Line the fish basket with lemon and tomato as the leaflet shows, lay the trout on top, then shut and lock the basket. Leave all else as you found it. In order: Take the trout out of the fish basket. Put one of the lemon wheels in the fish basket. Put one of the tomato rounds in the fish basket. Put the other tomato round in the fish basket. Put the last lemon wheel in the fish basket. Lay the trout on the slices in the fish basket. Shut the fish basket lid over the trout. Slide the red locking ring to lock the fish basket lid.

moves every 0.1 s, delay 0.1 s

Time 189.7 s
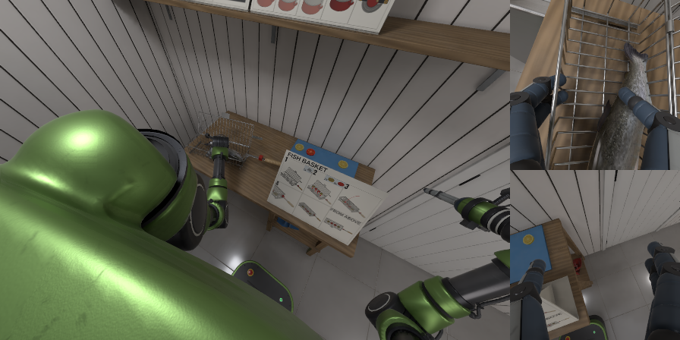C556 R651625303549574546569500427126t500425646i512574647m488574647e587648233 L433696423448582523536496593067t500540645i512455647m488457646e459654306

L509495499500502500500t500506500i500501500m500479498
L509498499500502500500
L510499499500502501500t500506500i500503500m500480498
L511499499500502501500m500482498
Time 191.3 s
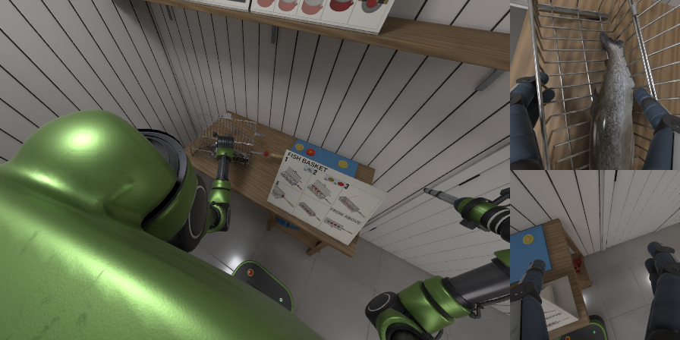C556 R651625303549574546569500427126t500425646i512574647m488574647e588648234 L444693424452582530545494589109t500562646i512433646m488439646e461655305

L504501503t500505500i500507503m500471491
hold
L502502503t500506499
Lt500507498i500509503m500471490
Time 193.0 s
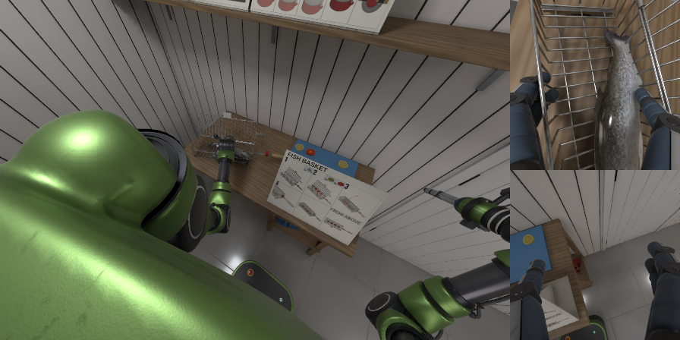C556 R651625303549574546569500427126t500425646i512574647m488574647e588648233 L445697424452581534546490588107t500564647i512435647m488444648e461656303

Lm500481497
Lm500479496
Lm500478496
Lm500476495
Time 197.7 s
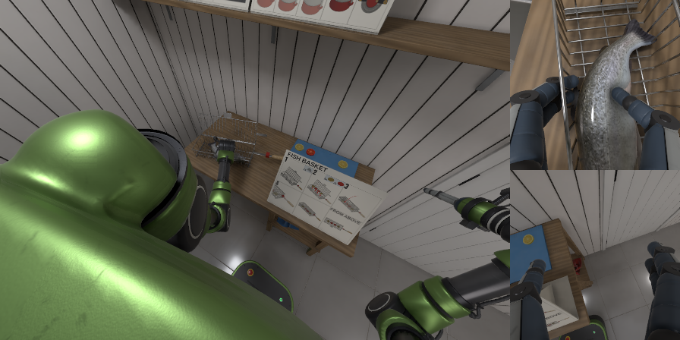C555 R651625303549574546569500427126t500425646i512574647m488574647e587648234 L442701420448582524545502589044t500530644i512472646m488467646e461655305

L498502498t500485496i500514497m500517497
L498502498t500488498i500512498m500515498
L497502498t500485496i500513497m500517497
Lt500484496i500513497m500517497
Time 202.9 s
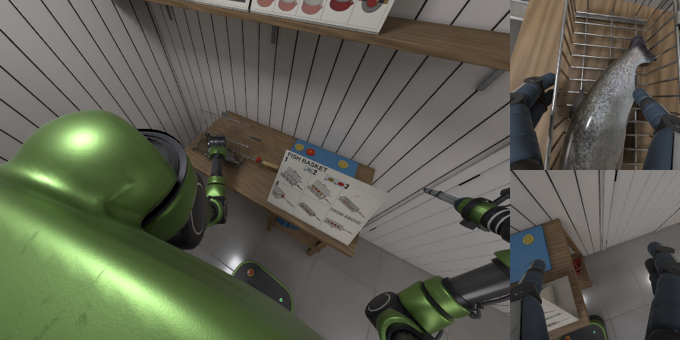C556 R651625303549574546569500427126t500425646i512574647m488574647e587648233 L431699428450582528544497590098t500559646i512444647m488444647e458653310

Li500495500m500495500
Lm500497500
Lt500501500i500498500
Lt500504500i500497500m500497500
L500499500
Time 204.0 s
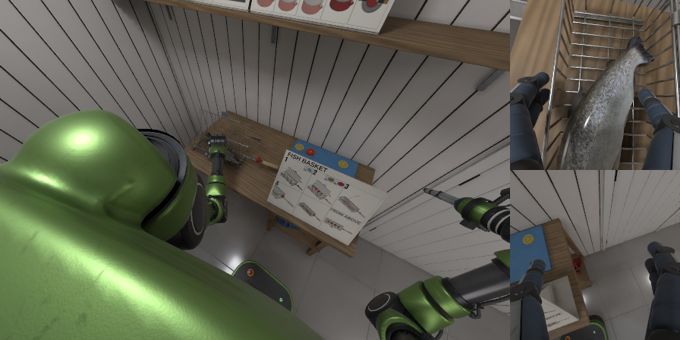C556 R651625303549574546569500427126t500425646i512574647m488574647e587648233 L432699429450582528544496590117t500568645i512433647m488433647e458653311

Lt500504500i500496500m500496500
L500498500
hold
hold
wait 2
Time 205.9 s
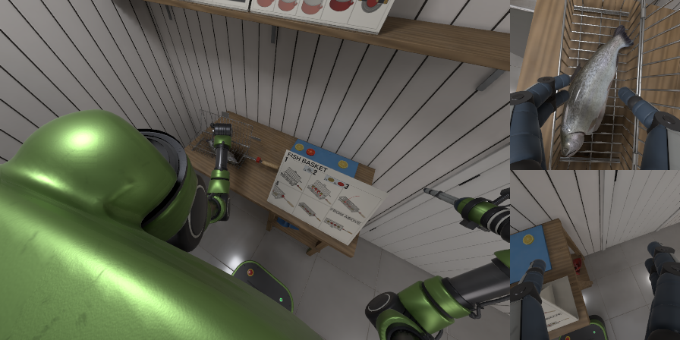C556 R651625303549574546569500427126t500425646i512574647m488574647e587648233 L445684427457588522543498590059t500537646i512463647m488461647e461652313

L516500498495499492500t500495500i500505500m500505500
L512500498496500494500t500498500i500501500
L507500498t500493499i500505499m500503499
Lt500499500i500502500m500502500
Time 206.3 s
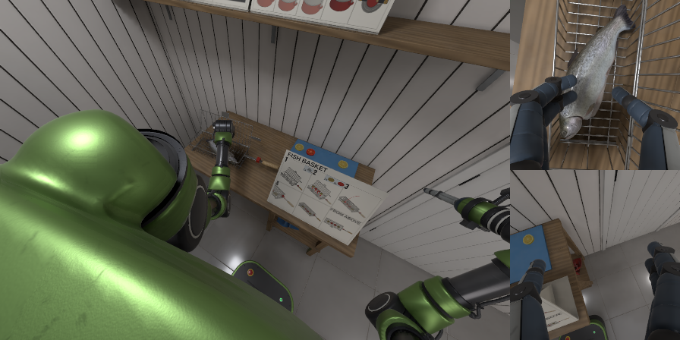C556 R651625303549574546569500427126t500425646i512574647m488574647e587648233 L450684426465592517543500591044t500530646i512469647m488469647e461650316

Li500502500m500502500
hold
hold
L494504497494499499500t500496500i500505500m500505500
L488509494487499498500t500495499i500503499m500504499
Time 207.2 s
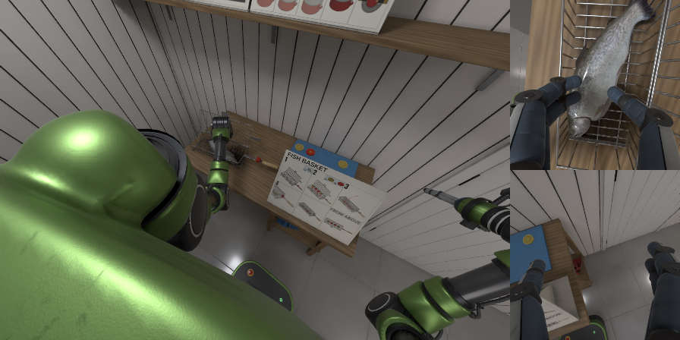C556 R651625303549574546569500427126t500425646i512574647m488574647e587648233 L447688424468595501542513590032t500525645i512475646m488475646e459647322

L496516497t500494498i500504499m500505499
L498515497t500505502i500498502m500498502
L499511498m500498501
L500506499i500498501
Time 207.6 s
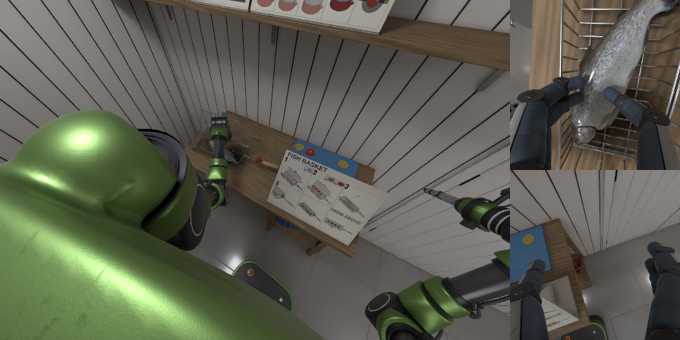C556 R651625303549574546569500427126t500425646i512574647m488574647e587648233 L445694423469595494542520589023t500519644i512479645m488479646e459646324

hold
hold
hold
L500502499501500499500
L501502500502499499500
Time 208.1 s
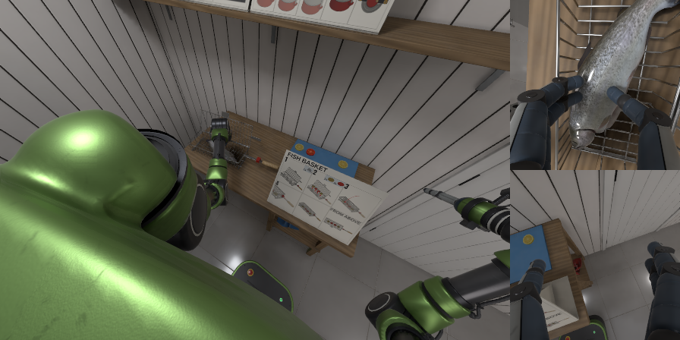C556 R651625303549574546569500427126t500425646i512574647m488574647e587648233 L445695423468595494542520589030t500524646i512477647m488477646e459645325

L502501503505499497500
L503500506508500496500
L504499508511500495500
L504499509513500494500
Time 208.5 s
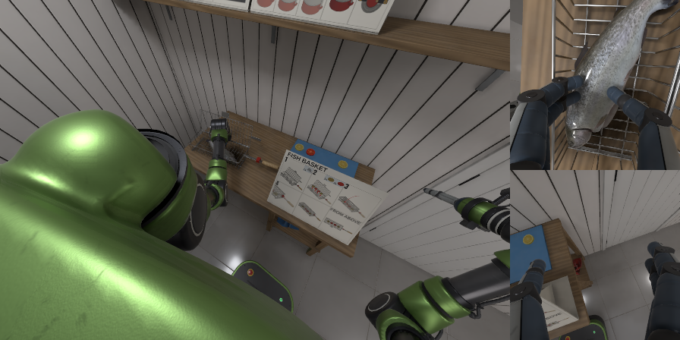C556 R651625303549574546569500427126t500425646i512574647m488574647e587648233 L446695425471596498542514590032t500524646i512477646m488474647e458646324

L504499509513500494500m500505500
L504499509513500494500
L503500507510500496500m500508500
Lm500509499
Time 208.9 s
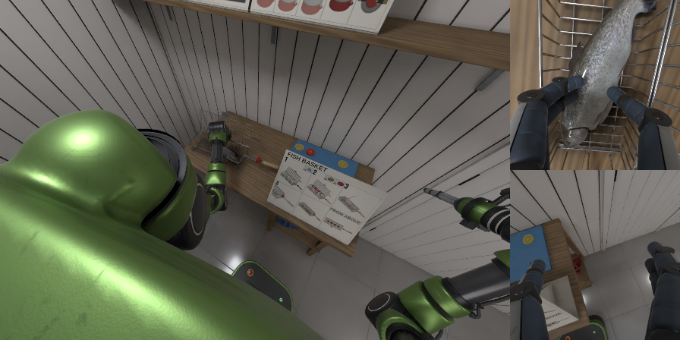C555 R651625303549574546569500427126t500425646i512574647m488574647e587648234 L447694428477597510542501591033t500524646i512477646m488472647e458648321

Lm500509499
Lm500509499
Lm500508499
hold
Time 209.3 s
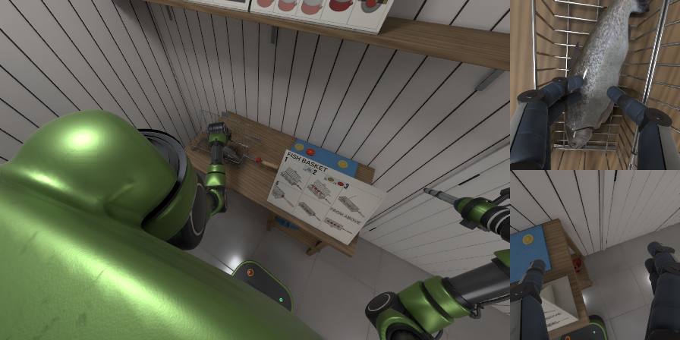C555 R651625303549574546569500427126t500425646i512574647m488574647e587648234 L448694429478597513542497591030t500524646i512477646m488476647e458649320

Lm500506499
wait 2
L499499501
L499495501502501499500t500504500i500496500m500499500
L499489501t500505500i500495500m500497500
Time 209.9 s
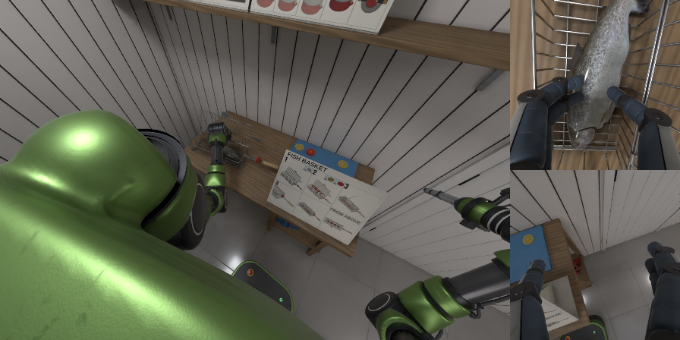C555 R651625303549574546569500427126t500425646i512574647m488574647e587648234 L448694429478597513542497591029t500524646i512477646m488479646e458649319

L500485500502501500500t500503500i500496500
L504484495500500504500t500509500i500490500m500488500
L508486490499500507500t500515500i500485500m500482500
L508491490
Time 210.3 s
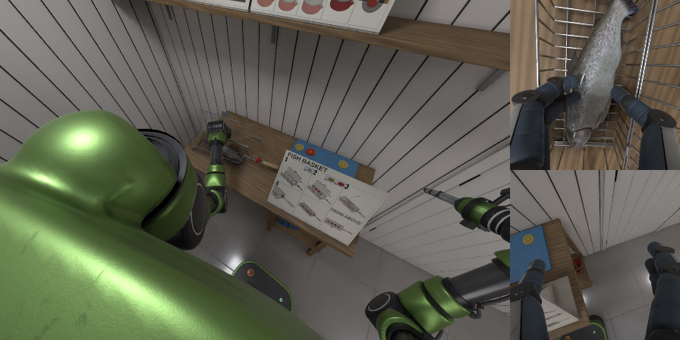C556 R651625303549574546569500427126t500425646i512574647m488574647e588648233 L448690428477596515543496590043t500531646i512470647m488472646e458649318

hold
hold
Lm500498500
L500499499
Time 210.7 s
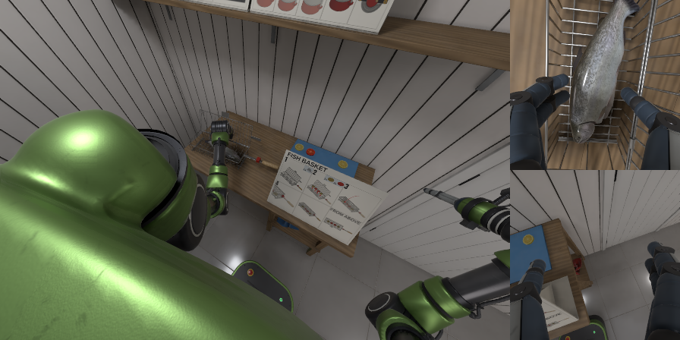C556 R651625303549574546569500427126t500425646i512574647m488574647e587648233 L450689427473595514543499590067t500543646i512459647m488459646e459650317

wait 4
L501499499
hold
hold
L497501500499504498500t500501500i500498500m500498500
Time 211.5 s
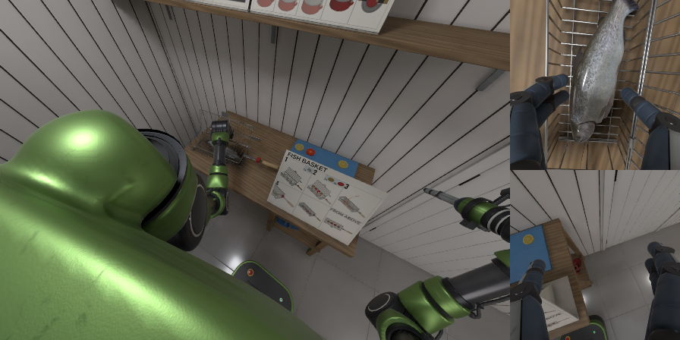C556 R651625303549574546569500427126t500425646i512574647m488574647e587648233 L450689426473595514543499590067t500543646i512459647m488459646e459650317

L494504502497508496500
L491506503496511494500
L490508504495512492500t500501500
L492512502495509491500
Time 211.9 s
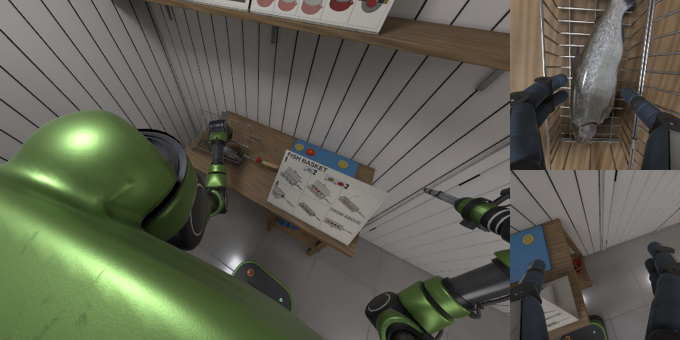C556 R651625303549574546569500427126t500425646i512574647m488574647e587648233 L449690427476596513548500588069t500544646i512457647m488457646e458649319

L494515502496505491500
L497518500497502492500
L498518500498501493500
L499517499500500494500
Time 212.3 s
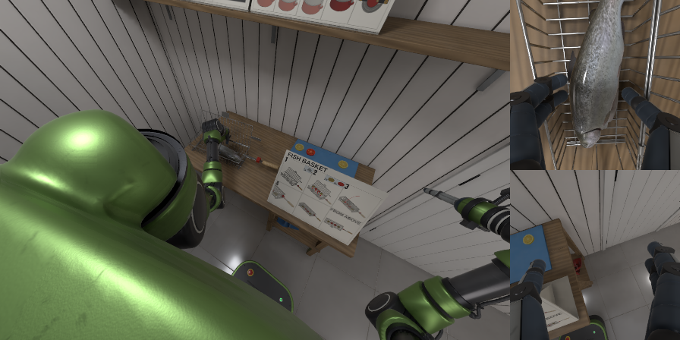C556 R651625303549574546569500427126t500425646i512574647m488574647e588648233 L447694428486598510555499584070t500544646i512457647m488457646e455647322

L499515499501500496500
L499513498
L500511498
L500510498t500496499i500504500m500504500
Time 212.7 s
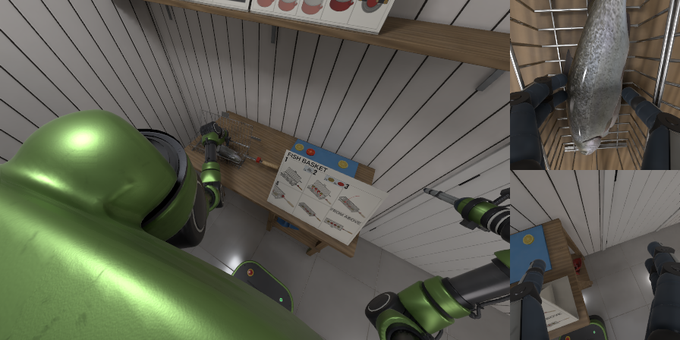C556 R651625303549574546569500427126t500425646i512574647m488574647e587648233 L447699428491599510555497584070t500544646i512457647m488457646e454647322

L500509498t500490499i500508500m500508500
L499508498t500483498i500513499m500513500
L499506498t500482497i500515498m500515499
L499505497t500483497i500515498m500515499
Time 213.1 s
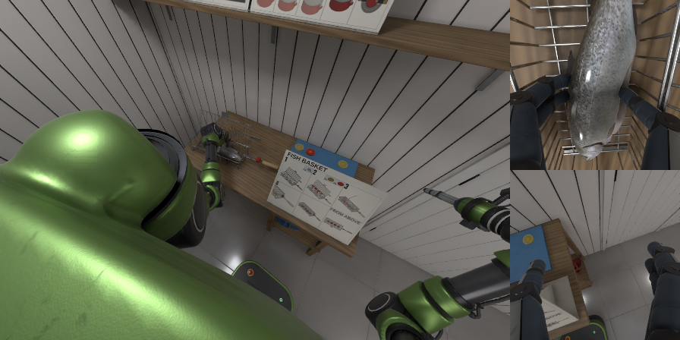C556 R651625303549574546569500427126t500425646i512574647m488574647e587648234 L447701429491599509555497584061t500538645i512461647m488460646e454647323

L499504497t500485497i500515498m500516498
Lt500485497i500514498
Li500514498m500514498
Lt500485497i500514498m500514499
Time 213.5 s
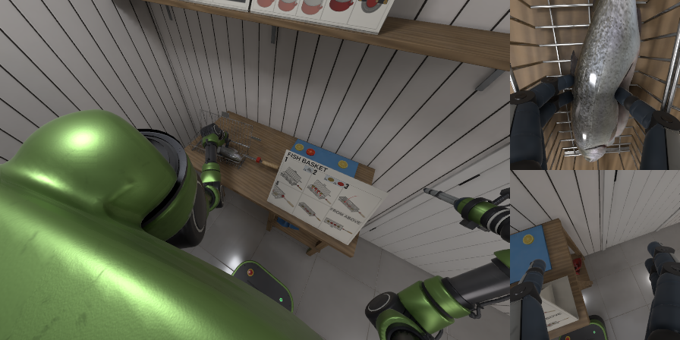C556 R651625303549574546569500427126t500425646i512574647m488574647e587648234 L447701428491599510555497584049t500532644i512466646m488466646e454647322

hold
Lt500485497i500513498
Li500513498m500514498
Lt500486497i500513498
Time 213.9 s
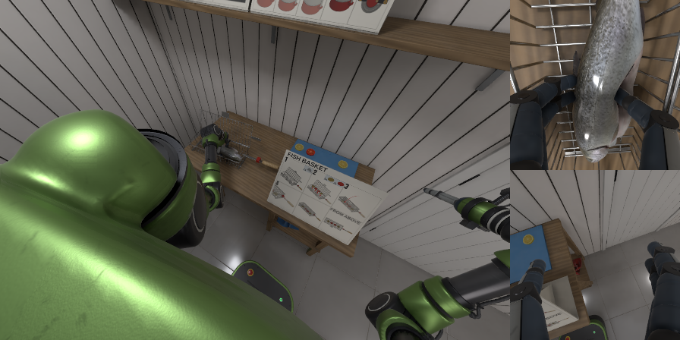C556 R651625303549574546569500427126t500425646i512574647m488574647e587648234 L447702428491599510555497584043t500529644i512469646m488469646e454647322

L500501499m500514498
L500495499502500499500t500486496i500513497
L500488499t500486496i500513497
L499482499i500513497
L499477499t500486496i500513497m500514497
L499474498t500486496i500513497
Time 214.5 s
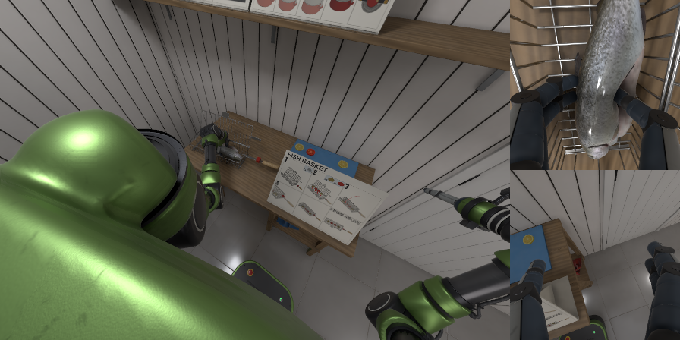C556 R651625303549574546569500427126t500425646i512574647m488574647e588648233 L447700427492599511555496584040t500528644i512471646m488470646e454647321

L499472497501500500500
L499472496t500485496
L498473495
L498474494
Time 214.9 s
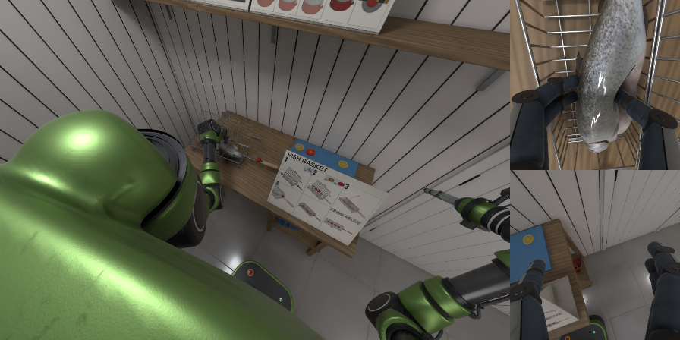C556 R651625303549574546569500427126t500425646i512574647m488574647e588648233 L446692427492599511555495584039t500528644i512472646m488471646e454648320

L498476494m500514497
L498482495i500513497
L499488496
hold
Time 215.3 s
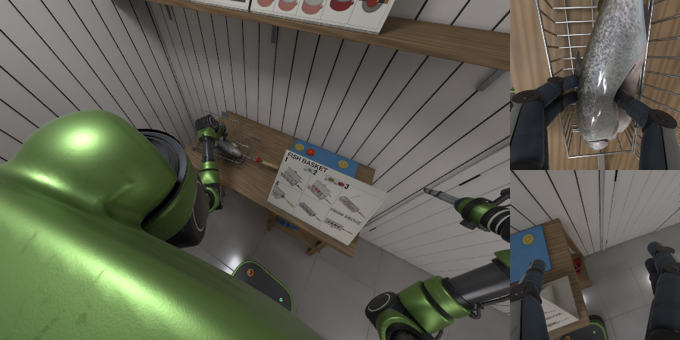C556 R651625303549574546569500427126t500425646i512574647m488574647e588648233 L446685426492599512555495584038t500527644i512472646m488471646e454648320

Lt500485496
hold
hold
hold
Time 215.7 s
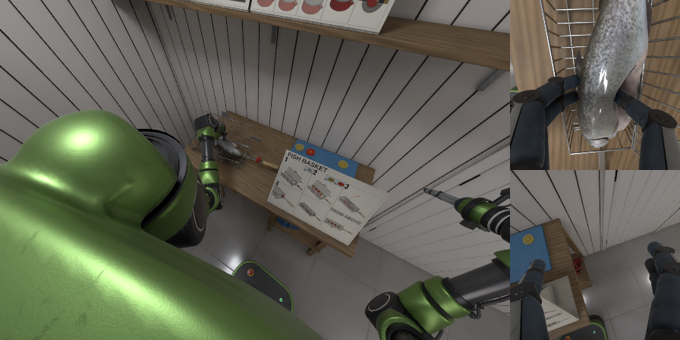C556 R651625303549574546569500427126t500425646i512574647m488574647e588648233 L446684425492599511555495584038t500527644i512473646m488472646e454648320

hold
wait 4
L502496496
L503494494
L505492492
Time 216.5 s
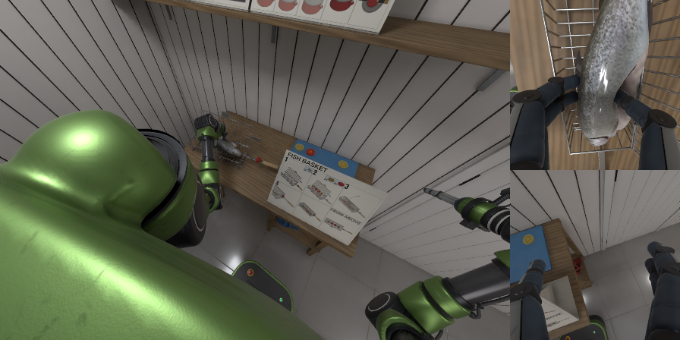C556 R651625303549574546569500427126t500425646i512574647m488574647e588648233 L446684425492599512555495584037t500527644i512473646m488472646e454648320

L505491491
L505490490
L505490490
L505490490
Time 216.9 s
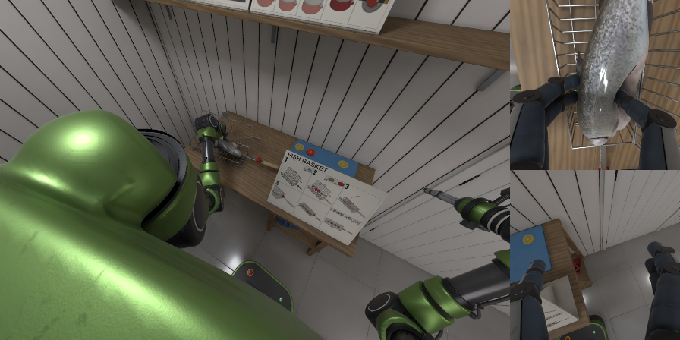C556 R651625303549574546569500427126t500425646i512574647m488574647e588648233 L447682423492599512555495584037t500527644i512473646m488472646e454649319

L505491491
L504493493
hold
hold
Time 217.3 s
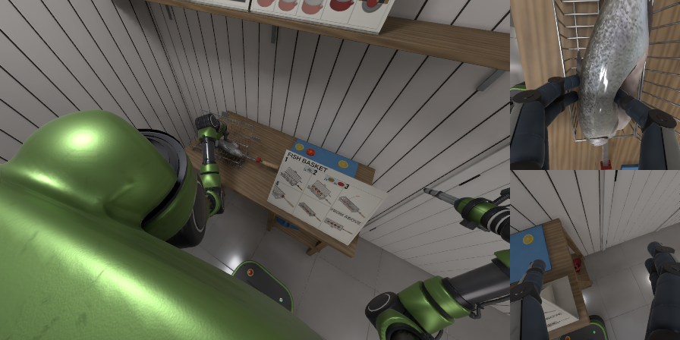C556 R651625303549574546569500427126t500425646i512574647m488574647e587648233 L449680421492599512555495584037t500527644i512473646m488472646e455650317

hold
hold
R500497498 L500495498
R500491498e500492501 L500489498e500492501
R500483498e500483501 L500481499e500483501
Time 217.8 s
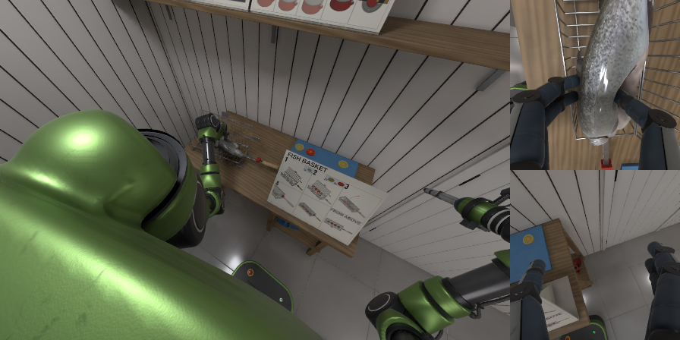C556 R651625303549574546569500427126t500425646i512574647m488574647e588648233 L449680420492599511555495584037t500527644i512473646m488472646e455650317

R500473498e501474501 L500471499e500475501
R500466498e503469503 L500464499e500470502
R500464498e504468503 L500463498e500469502
R500467498e502469502 L500465498e500470502
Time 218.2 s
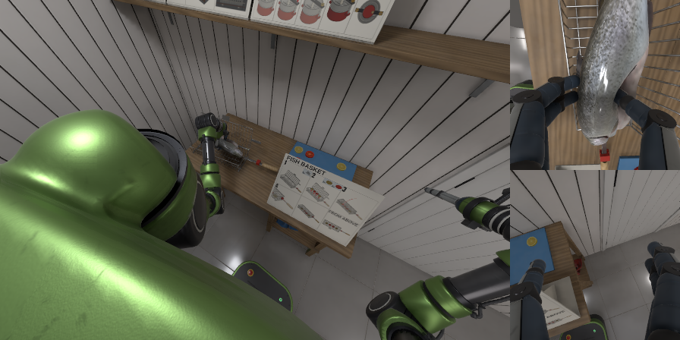C556 R651624303549574546569500427126t500425646i512574647m488574647e588649233 L449679421492599512555495584037t500527644i512473646m488472646e455651317

R500470498e501470501 L500468498e500470501
R500471498e500470501 L500469499e500470501
R500472498e499471500 L500470499e500470500
R500476498e497472498 L500474498e500471499
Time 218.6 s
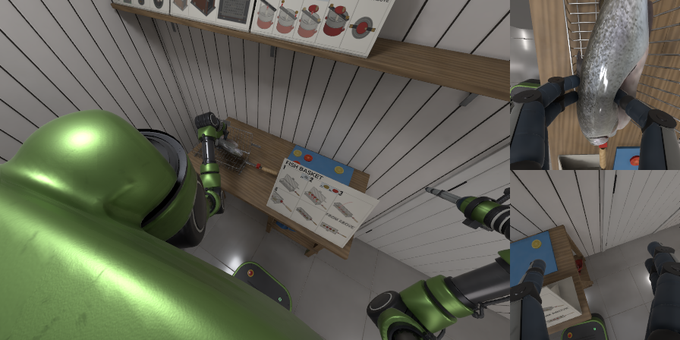C556 R651623303549574546569500427126t500425646i512574647m488574647e588648234 L449678421492599512555495584037t500527644i512473646m488472646e455651317

R500484498e497480498 L500482498e500479499
hold
hold
hold
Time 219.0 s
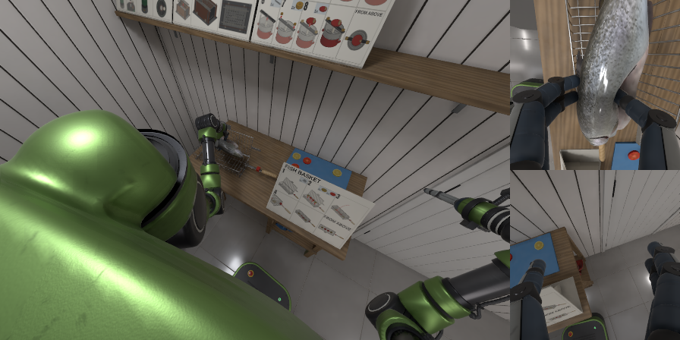C556 R651625303549574546569500427126t500425646i512574647m488574647e588648233 L449680421492599512555495584037t500527644i512473646m488472646e455650317

hold
hold
hold
L507504487501500501500
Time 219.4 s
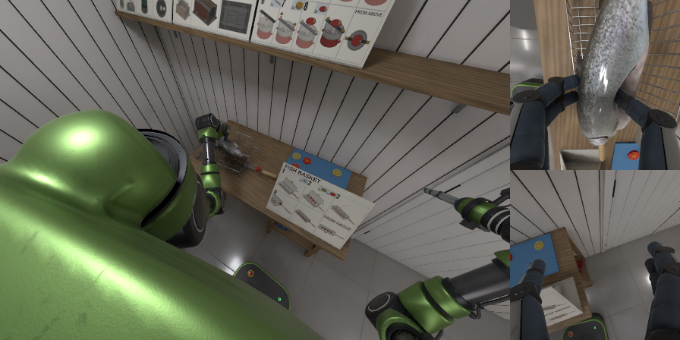C556 R651625303549574546569500427126t500425646i512574647m488574647e587648233 L449680420492599512555495584037t500527644i512473646m488472646e455650317

L514512475502499503500
L525521460502498504500
L532527450503497505500
L536530445503496505500
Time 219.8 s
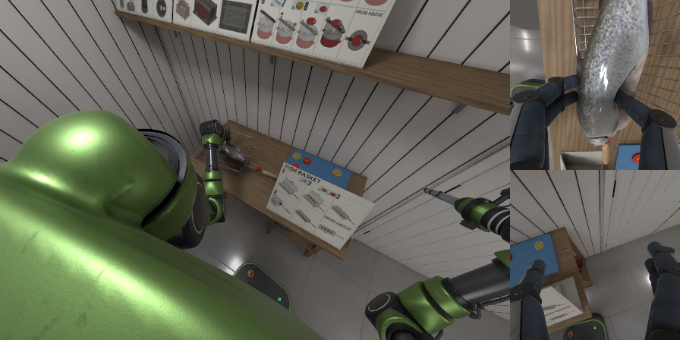C556 R651625303549574546569500427126t500425646i512574647m488574647e588648233 L453684414489599513554495584037t500527644i512473646m488472646e457653310

L537532443502496505500
L537533444501496503500
L537536445500496501500
L536540447500496499500
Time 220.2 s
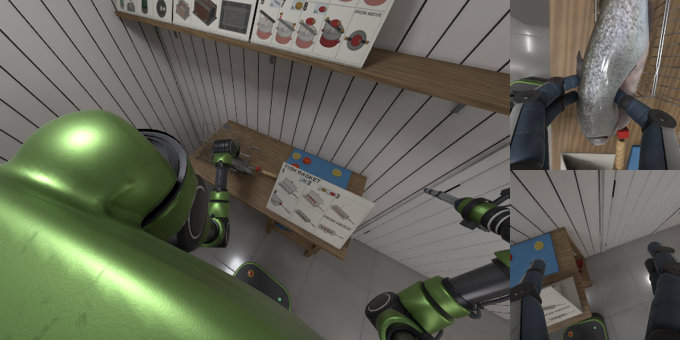C556 R651625303549574546569500427126t500425646i512574647m488574647e587648233 L464695397483598514550496586037t500527644i512473646m488472646e461658292

L534544450499496497500
L531549455498496494500
L527553462497496492500
L519552474497497493500
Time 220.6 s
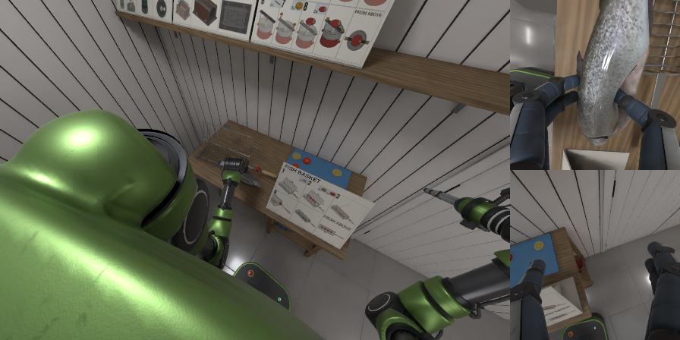C556 R651625303549574546569500427126t500425646i512574647m488574647e587648233 L475709383486598512546496588037t500527644i512473646m488472646e461660276

L510548485
L504539493
L501530497
L500518499t500494499i500505499m500506499
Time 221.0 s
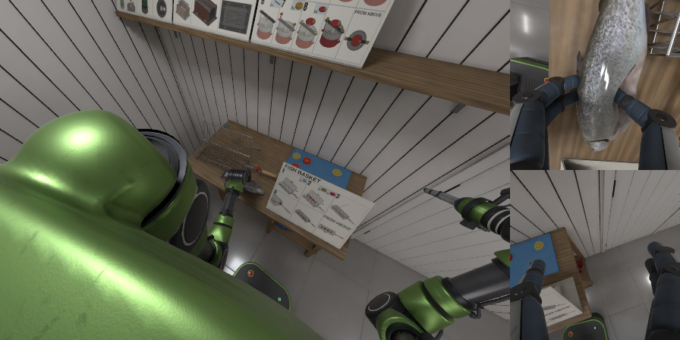C556 R651625303549574546569500427126t500425646i512574647m488574647e587648233 L479723378490599510544496590037t500527644i512473646m488472646e460660272

L499509499t500509501i500492500m500493500
Lt500519501i500482500m500484500
Lt500519500i500481500m500483500
Lt500517500i500486500m500486500
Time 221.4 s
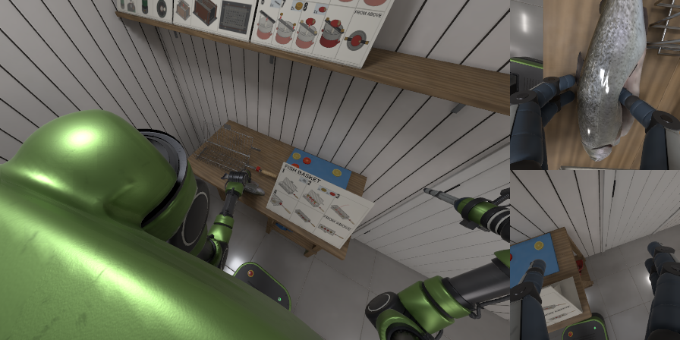C555 R651625303549574546569500427126t500425646i512574647m488574647e587648234 L479727378490599510544495590059t500539646i512463647m488463647e460660273

Lt500511500i500494500m500494500
Lt500508500i500499500
hold
Lt500499500
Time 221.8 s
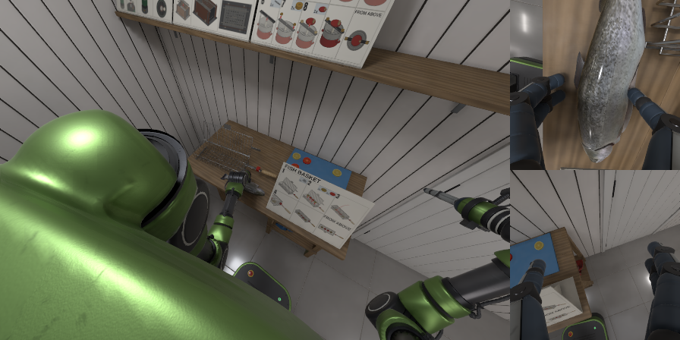C556 R651625303549574546569500427126t500425646i512574647m488574647e587648233 L479727378490599510544495589082t500552645i512454647m488454647e460660273

Lt500495500
Lt500494500
Lt500494500
Lt500495500
hold
Lt500496500
hold
